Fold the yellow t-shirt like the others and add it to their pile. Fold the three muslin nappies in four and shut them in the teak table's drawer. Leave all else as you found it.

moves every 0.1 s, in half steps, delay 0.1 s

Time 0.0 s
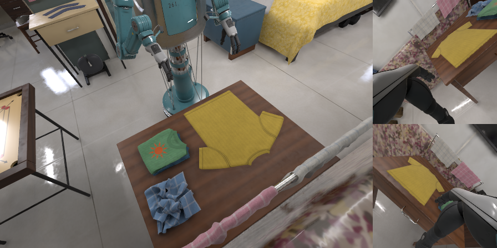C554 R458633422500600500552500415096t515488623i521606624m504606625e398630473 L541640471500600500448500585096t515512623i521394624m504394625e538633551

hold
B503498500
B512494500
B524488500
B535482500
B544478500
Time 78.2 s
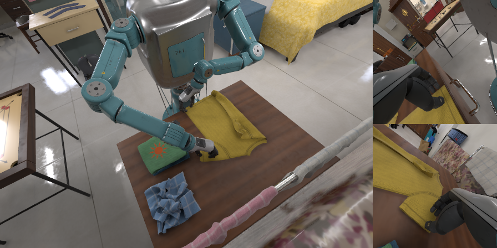C554 R500674329500600500600500500025t515527625i521567625m504566625e415598351 L481673397499600499584501554022t515472624i521435625m504435625e565636443

R500516500499500497500 L502516501
R500512500 L500512500499500502500
R500508500 L500508500
hold
Rt500501499
hold
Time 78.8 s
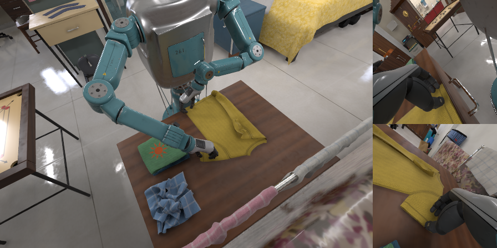C554 R500676329502600500600498500025t515527624i521567625m504566625e415600351 L481676397498600499584502554022t515472624i521435625m504435625e565637445

hold
Rt500502500i500498500 L503506499t501498500i500501500
R502506501t500508498i500495498m500497499 Lt501492498i500505499m500502499
Rt501514497i500491498m500496499 L504504501t501486497i500508498m500504499
R503506499t501514497i500492498m500496499 Lt501486496i500508497m500505498
R503504499i500494499m500497499 L502502501m500504499
Rt501506499i500496499m500497500 L502502501t501495498i499503499
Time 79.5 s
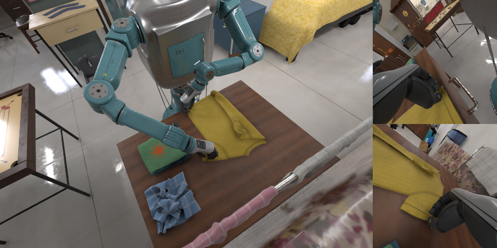C554 R501676328502600500600498501005t516540621i521558623m504562624e415600351 L482676397498600499584502554003t516459621i521443623m504439623e566637445

R502502501t500504499i500496499m500497500 L502500501
R503502502t500505499i499496499m500497500 L502500501i500503500m500501500
Ri499495499m500497500 L502500501t500496499i500504499m500502500
R503502499t500506498 L503500502i500504499
R503502499i500494498m500497499 Lt500495499i500504499m500502500
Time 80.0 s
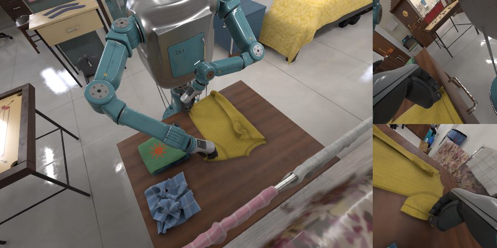C554 R501676329502600500600498500001t516542622i520557624m504558624e416600351 L482676398498600499584502554001t516458621i521443623m504442623e566637446

Rt501507498i500493498 Li500505499m500502500
R503502499 L502500501t501495499m500502500
Rm500498500 Lt501494498i500506498
R503504499t501508497m500498500 L503502502m500502499
R503504499i500493498
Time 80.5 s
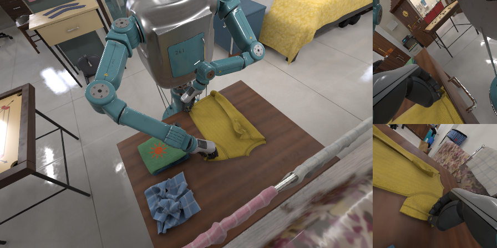C554 R502676329502600500600498501000t516542622i521556624m504556624e416601351 L483676398498600499584502554000t516458621i521443624m504443624e567637446

Rm500498499 Lm500502499
Ri499492497 Li499506498
Rt500509497
Rm500498500
hold
R500494500 L500496500
R502478501m500498499 L502490501t501493498
R503466502 L502484501499500502500
